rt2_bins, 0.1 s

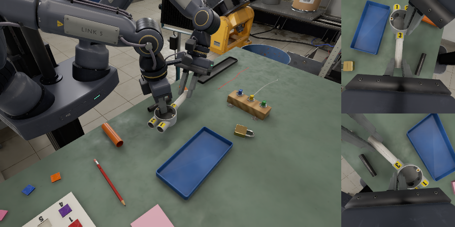R 536 46 102, 8 11 -99, 80 -60 0, 4. L 551 149 102, 3 -49 -87, -100 -6 0, 19. Camera 831 -334 521, -42 60 -68, 82 58 0

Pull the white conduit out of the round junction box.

0 128 128 128 128 128 128 255 127 130 128 129 115 128 252
